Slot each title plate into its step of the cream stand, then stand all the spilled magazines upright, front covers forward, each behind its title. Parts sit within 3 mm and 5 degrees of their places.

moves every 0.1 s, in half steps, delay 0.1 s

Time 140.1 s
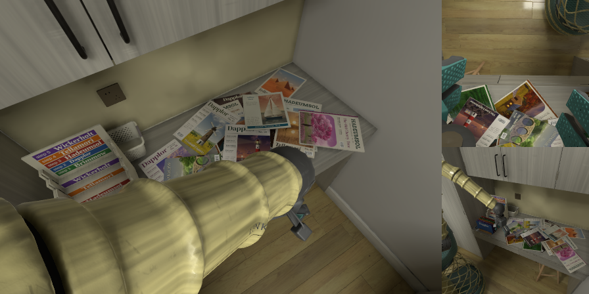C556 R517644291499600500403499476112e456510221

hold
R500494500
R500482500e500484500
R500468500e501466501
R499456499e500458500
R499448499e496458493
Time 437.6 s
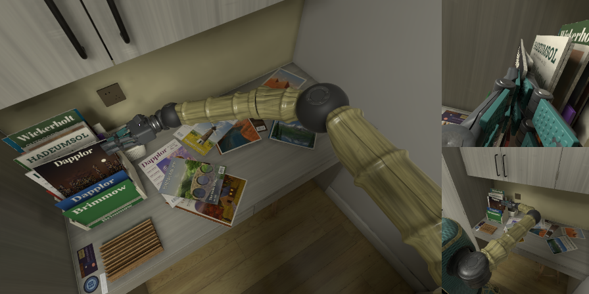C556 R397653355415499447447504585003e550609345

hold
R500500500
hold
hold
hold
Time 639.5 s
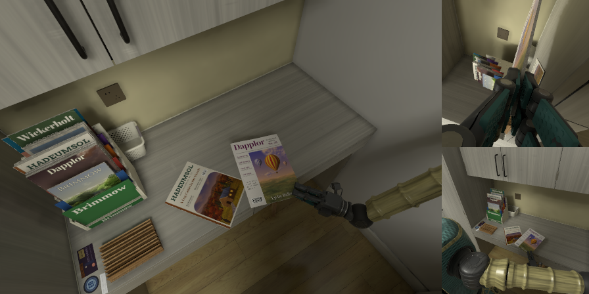C556 R554714337411488545491599508003e673620323

R458500452501546501500
R455502458501546501500
R451502465501546501500
R448502473501548501500
R443504480500548500500
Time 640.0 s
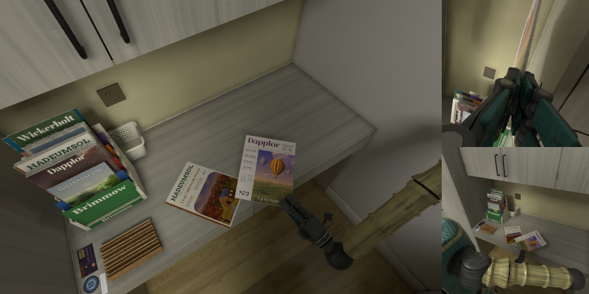C556 R543714326442489581496599511003e658641328

R439504484500546500500
R441504489501544501500e414608482
R451504493501538501500e442600467
R465504493501528501500e459580465
R467500493501524501500e473578456
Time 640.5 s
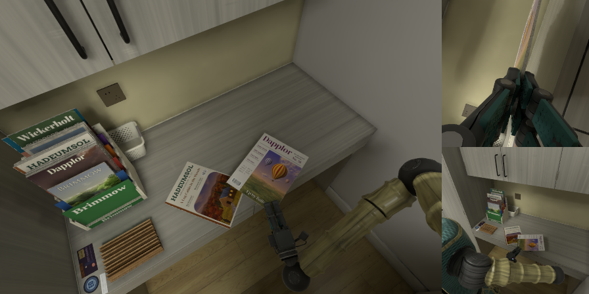C556 R529715324480491598500600510003e634669326

R466504494500524500500e486592435
R466510494500524500500e489602418
R469516494499524501500e484600411
R477530494496518501500e487580419
R487542496493510501500e497558432
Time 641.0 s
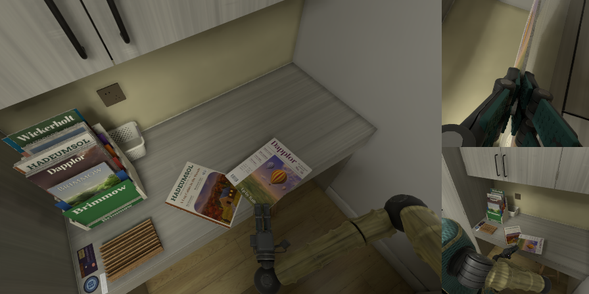C556 R521718323504494600501600506003e629694308

R496542499493504501500e509542443
R499536499494500503500e513532451
R500522497e510518470
hold
R497500500
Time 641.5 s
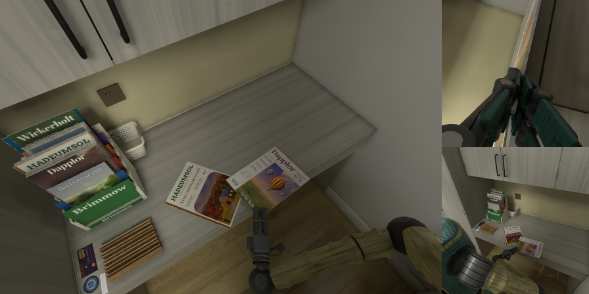C556 R520727322507500600500600500003e630705294

hold
hold
hold
R500500500501500499540
R500500500501500499540
R500498500501500499540
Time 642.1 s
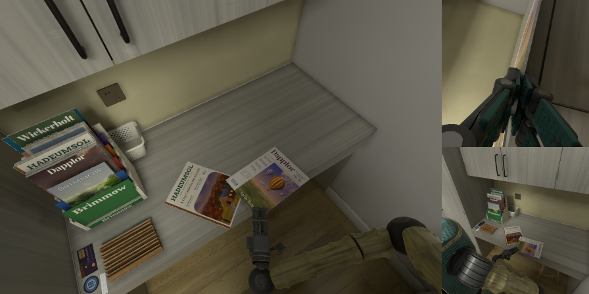C556 R520727322507501600500600500007e630705294

R499500499500500500525
hold
hold
R510500504501496499500e518496496
R527500516501488499500e554486489
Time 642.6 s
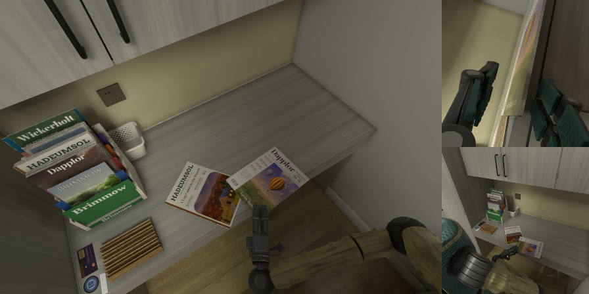C556 R520727322507500600500600500052e630705294

R545500528500478500500e591464494
R559498540500468500500e613432514
R569498547500464500500e619406531
R574500548500462500500e612386541
R572500547500462500500
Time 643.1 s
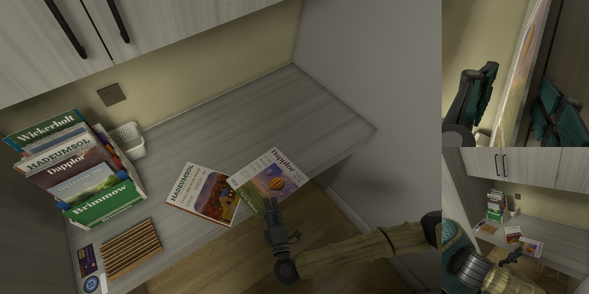C556 R532727331485500599500600500052e654691296

R574498548500462500500
R574500548500462500500
R575500547500462500500
R571500545500464500500
R568500542499464499500
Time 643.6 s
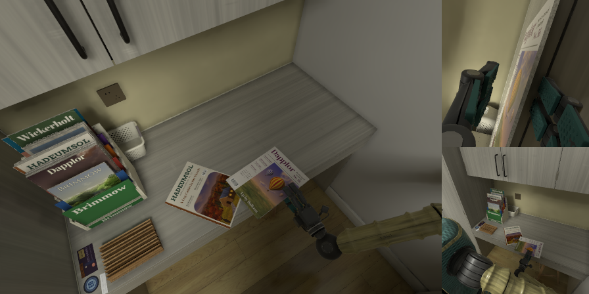C556 R552727344451499587499600500052e679660301

R559500537500470497500e548426489
R545500528500478497500e533452487
R525500517500486500500
R510498507
hold
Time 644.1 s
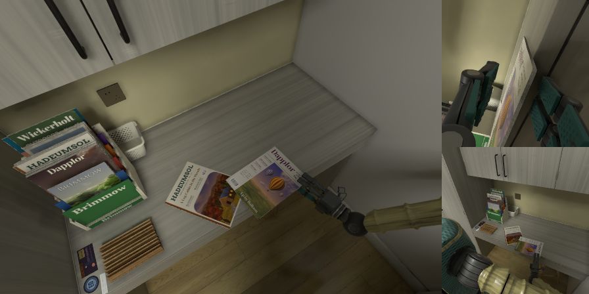C556 R566727353432500573500600500052e690643299

hold
R500500500500500500460
R500500500500500500460
R497500500500500500460
R497498500500500500471
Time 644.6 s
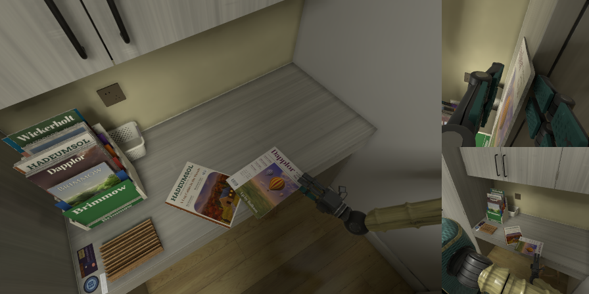C556 R567727353431500573500600500028e691643298

hold
hold
hold
hold
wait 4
R496484513506494494500
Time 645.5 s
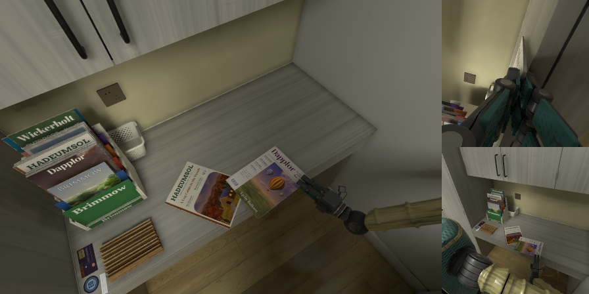C556 R566727353431500573500600500003e691643299

R493466527511488489500
R490448544516482484500
R487436555520478480500
R486424565525474477500
R484420566527472476500
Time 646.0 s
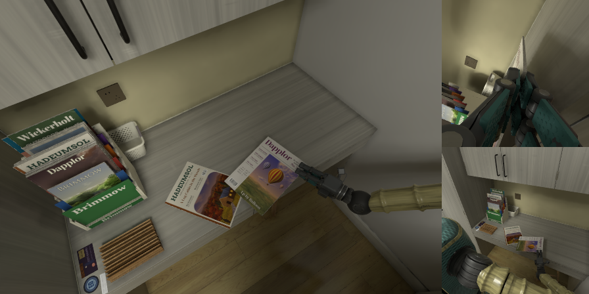C556 R564715364420502561514598515003e693634300

R476420561528472477500
R470422552531474480500
R463424545534472483500
R460426540534472483500
R459430533534472486500e484490521
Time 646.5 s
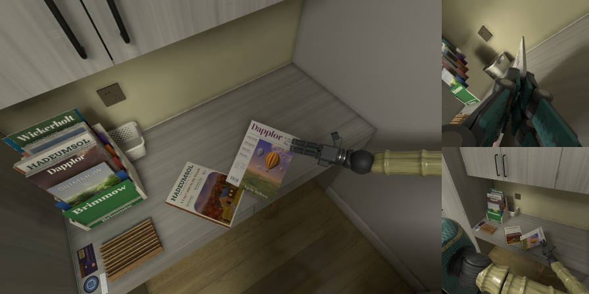C556 R556694378407507537525584548003e693623302

R458432525534472489500
R459438516535472490500
R459440507537472492500
R459440499537470494500
R459436499535470496500
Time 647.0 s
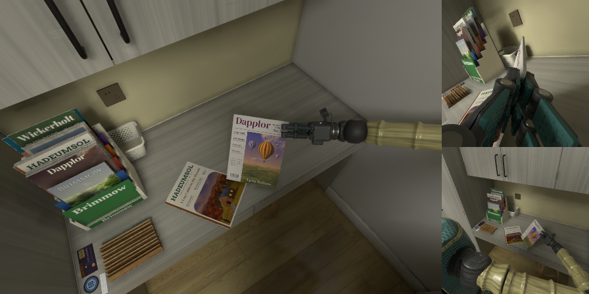C556 R545677383401511513517560578003e688619309

R460424503537470497500
R460410503537472500500e479484524
R458402503534474503500e476490524
R455400500531476506500
R438406494525484508500
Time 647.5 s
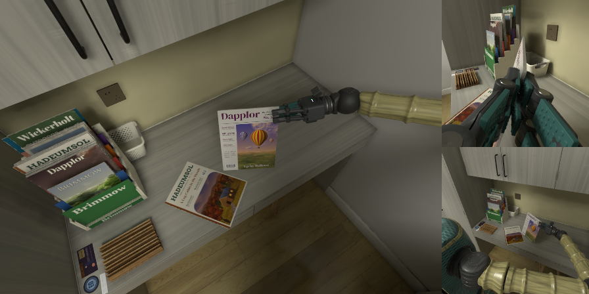C556 R534655384401513490494529595003e682614317

R422418487518494510500
R407430480510502513500
R398442475503510514500
R394452473500512514500e453524533
R394456476499508513500e443530537
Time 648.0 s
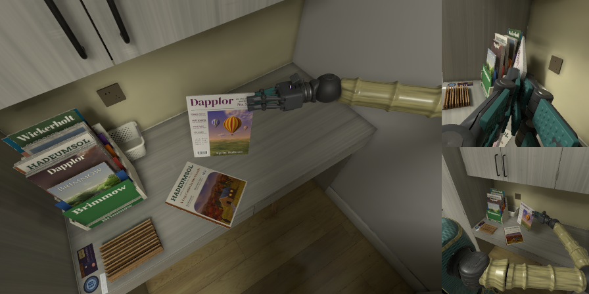C556 R510635379401505490491516598003e672612325

R391458484500502511500e431524544
R390458494501494510500e415512551
R387460503504484507500e400502555
R388460510507476504500e383488558
R391462518508470500500e371482555
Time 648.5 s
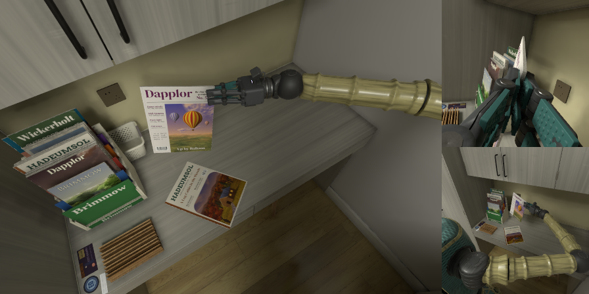C556 R481624377401498483483513598003e651615338

R394464524510464499500e360478549
R409472525510464499500e360474541
R426478523508468500500
R449484517507478501500
R469488511504486501500
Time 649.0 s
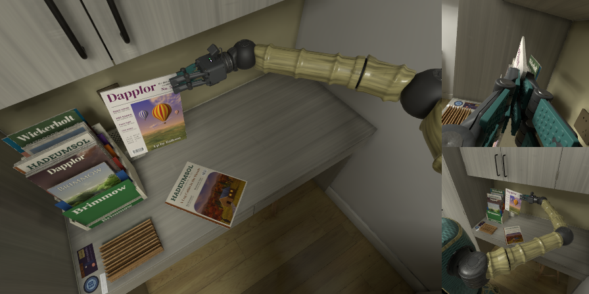C556 R456617384412503452453505588003e614608350

R486492506501494501500
hold
hold
hold
R483498489499498501500
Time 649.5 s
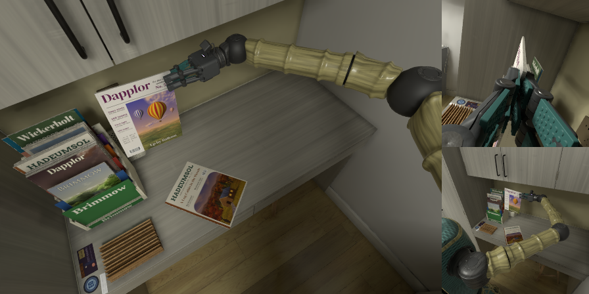C556 R453616385414504449449504586003e605607352

R467498479499496501500
R458498475
R456498473
R459498473e473506501
R458500472e475508500
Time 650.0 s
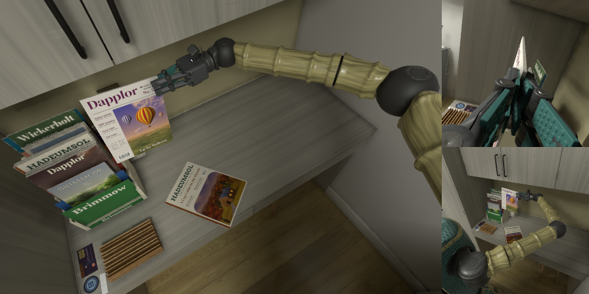C556 R444615379415504447447504585003e599606352

R453500470497500503500e469514500
R446500466e463510500
R439500462499500504500e459510499
R435502460499500504500e455514497
R431498459e451510496
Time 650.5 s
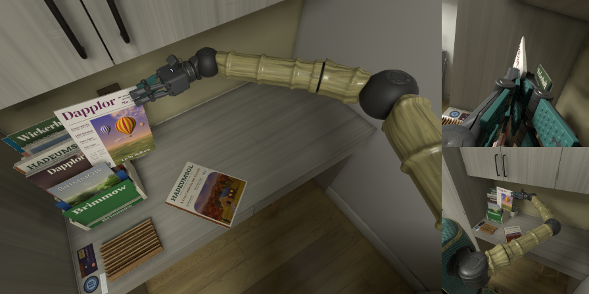C556 R430616371415502447447504585003e589608352

R428500456497500503500e446514494
R425500453e442514493
R425500453497502503500
R429496455499502504500
R436496459499500504500
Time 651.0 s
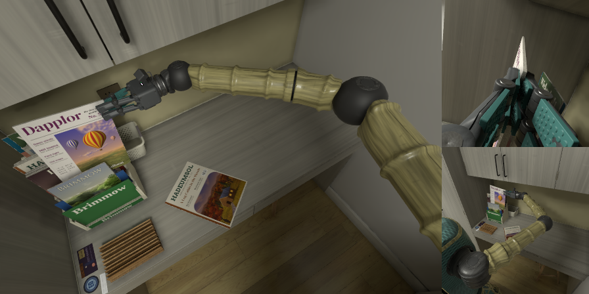C556 R409616359415500447448504585003e574611350

R449496469
R465498479
R483498489
hold
hold
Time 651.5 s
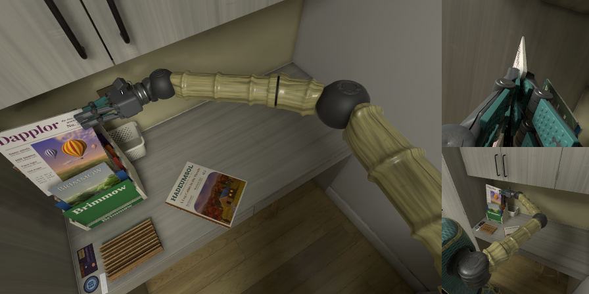C556 R399616353415499447447504585003e563611348

hold
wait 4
R500500497
hold
hold
hold
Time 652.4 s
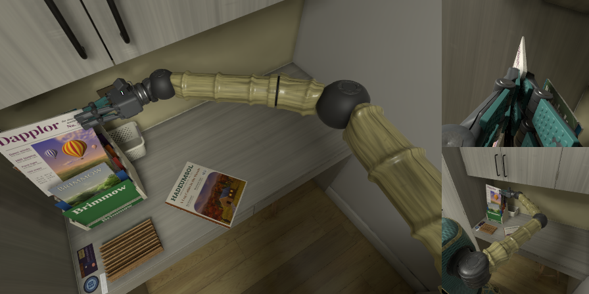C556 R399616352415499447447504585003e563611348

R499516501e500520497
R497536506499502501500e497526497
R497548503e494532497
R500550500e499536496
R500550497e500536494
